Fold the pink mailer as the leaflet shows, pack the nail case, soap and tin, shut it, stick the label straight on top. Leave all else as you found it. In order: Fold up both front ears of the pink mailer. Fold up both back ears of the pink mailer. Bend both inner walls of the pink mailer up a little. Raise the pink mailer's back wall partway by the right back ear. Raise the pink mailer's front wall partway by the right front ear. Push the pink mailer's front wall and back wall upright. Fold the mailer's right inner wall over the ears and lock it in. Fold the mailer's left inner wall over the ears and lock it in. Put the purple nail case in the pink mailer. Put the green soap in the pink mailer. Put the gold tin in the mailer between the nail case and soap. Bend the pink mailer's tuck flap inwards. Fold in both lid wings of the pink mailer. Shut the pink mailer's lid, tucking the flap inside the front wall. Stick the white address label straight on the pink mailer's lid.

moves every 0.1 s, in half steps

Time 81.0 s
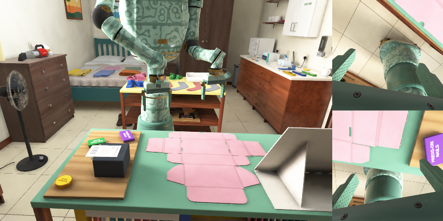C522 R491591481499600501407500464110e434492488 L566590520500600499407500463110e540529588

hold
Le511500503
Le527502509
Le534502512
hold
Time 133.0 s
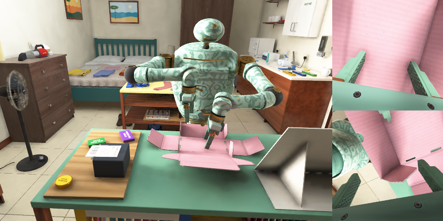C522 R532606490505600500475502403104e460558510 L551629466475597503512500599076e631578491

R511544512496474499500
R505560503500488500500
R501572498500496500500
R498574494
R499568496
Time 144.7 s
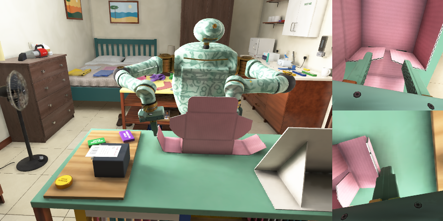C522 R493617463521598499403521507000e442561525 L574612462500600499512501599054e640560489

R548450496498500478500
R547456496499500473540
R548468496499500473500
R552482495498500476510
R561492495497500480500
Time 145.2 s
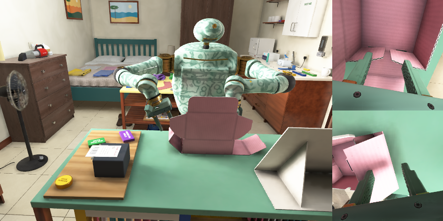C522 R507608462542591497410542506050e443561524 L574612462500600499512501599054e641560489

R563500496498500486500
R561510497500500492500
R555520496500500500496
R545526497502500514500
R534526497501500529496
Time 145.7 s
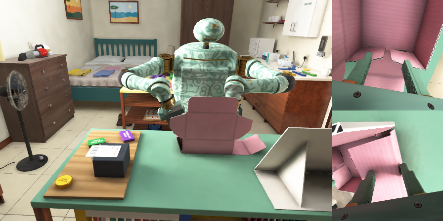C522 R521611461540591498409540506042e449563518 L574612462500600499512501599054e641560489

R524526498499502535500
R514522496493502537500
R503520497486502535500
R500524500481502532500
R498530501475502529500
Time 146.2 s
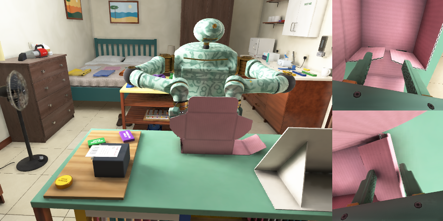C522 R524617461510599486401511506043e459558511 L574612462500600499512501599054e641560489

R498534501471504524493
R492536500468504519500
R487528499464502513460
R477516500466504513460
R469508502471506514460
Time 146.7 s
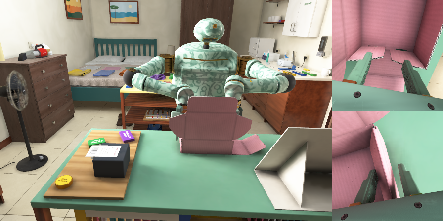C522 R520623461494590457400498509025e458561511 L574612462500600500512500599054e641560489

R473504501482504511462
hold
hold
R494504493498506507500
hold
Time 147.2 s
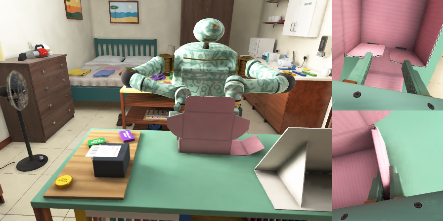C522 R519624462496588453400499506008e455562514 L574612462500600499512501599054e641560489

hold
hold
R492516494498508509507
R492530494
R492538494
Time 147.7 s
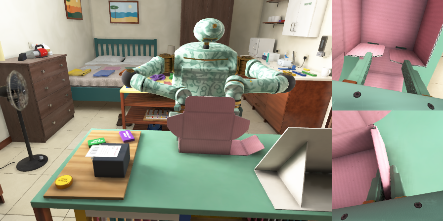C522 R519625462495587451400498507010e455563513 L574612462500600499512501599054e641560489

R491544496502506506507
R491542498
R493534498
hold
R493530496
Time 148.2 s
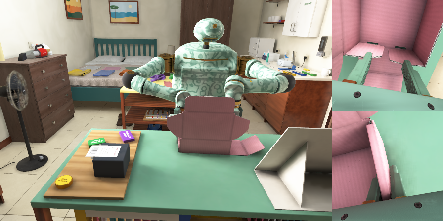C522 R519628462494588452400498508011e456565513 L574612462500600500512501599054e640560489

hold
hold
R493518496 L510484499501484502495
R493510496 L525460502503464503485
L541460500503452505500
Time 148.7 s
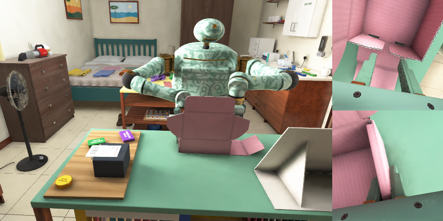C522 R519628462494588453400498508011e455565513 L578606462498600500495499600039e644556490

L551480499504446507489
L557494496503444510500
L558498493503442510493
L558502493503442505500
L555504490505442503494
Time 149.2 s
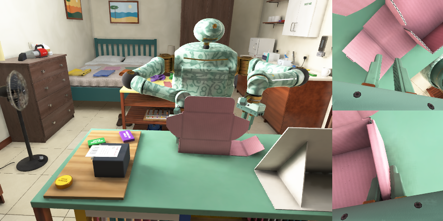C522 R518628462494588453400498509010e455565513 L593605461491600500444495583015e659553497

L552506486504442499500
L554508484505442497494
L554508484505444497500
L554508486505442497500
L554508486503442497500
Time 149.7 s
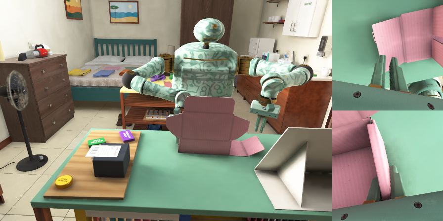C522 R518628462494588453400498509010e456565513 L608607457493600500409493541009e667551502

L552512486503444497491
L542526487503452497500
L532544490503460497500
L517576494502476499500
L502596499501490502500
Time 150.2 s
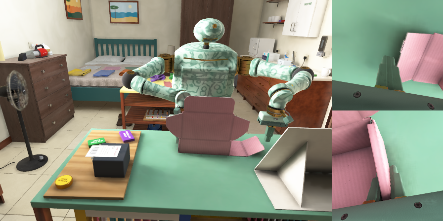C522 R518628462494588453400498509010e456565513 L616620455494600500400494507000e670554505

L496568501
L498524501
hold
hold
L465494491501504512500
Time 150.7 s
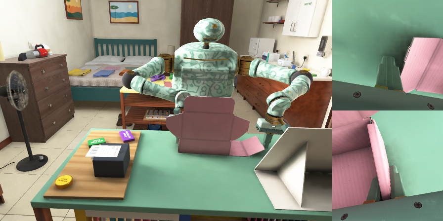C522 R518628462494588453400498509010e456565513 L615626455492600500401492507000e670559505

L432486485502506522500
L427472490502504516500
R501510498 L431464503502502508500
R501510498 L439456503500500508500
L447448503502500516520
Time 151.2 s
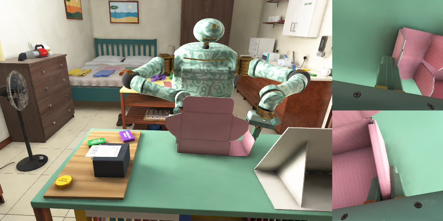C522 R518628462493588453400498509010e455564513 L598616454479598501403479509003e664557500

L452448504502500522500
L453458504503500526522
L452470504503500526500
L447482503502500524510
L439492505501500520500
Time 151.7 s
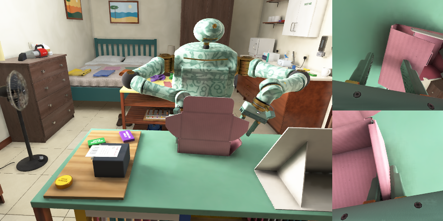C522 R518628462493588453400498509010e455564513 L584607455458591503410458508050e663557499

L437500506502500516500
L441512505503500510500
L448520505501500502496
L455524503498500486500
L466526503496500470494
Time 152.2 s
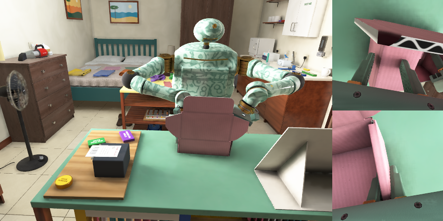C522 R518628462493588453400497509010e455564513 L570611456460591504409459508042e654560495

L478522502492500463500
L490520501489500466500
L494524500482500470500
L494530502476498473500
L494534502472496478500
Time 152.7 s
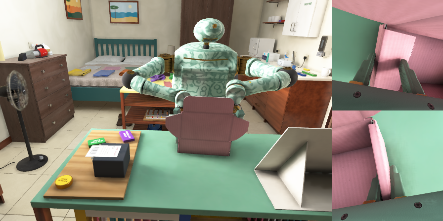C522 R518628462493588453400497509010e456564513 L569616456489599487401490510043e641553489

L496536501469498485490
L500538500465498491493
L506532498464498495460
L513524501466496496490
R504510499499500504500 L517514504470496495490
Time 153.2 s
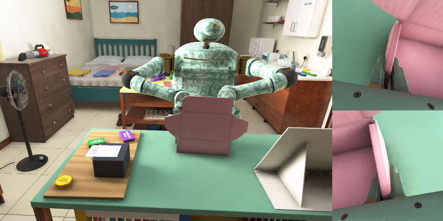C522 R518628462494588453400498509010e455565514 L572622456498590457400502508020e641554489

L509512504480498495494
L506506498493498498483
hold
hold
L502506499498496492500
